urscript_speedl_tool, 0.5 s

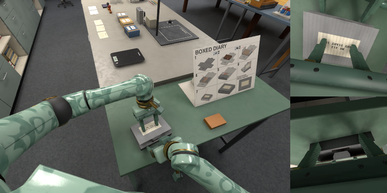R 60 583 222, -26 82 50, -89 0 -46, 90. L 22 555 294, 16 94 -30, -89 0 -46, 56. Base. Camera 610, 0 77 64, 100 0 0

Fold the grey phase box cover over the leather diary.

speedl(in_tool([0.000, 0.000, 0.006, 0.00, 0.00, 0.00]), a=5) # right
rq_move(47) # right
speedl(in_tool([-0.001, 0.001, 0.012, 0.00, 0.00, 0.00]), a=5) # left
rq_move(126) # left
set_base([0.000, 0.000, 0.000])
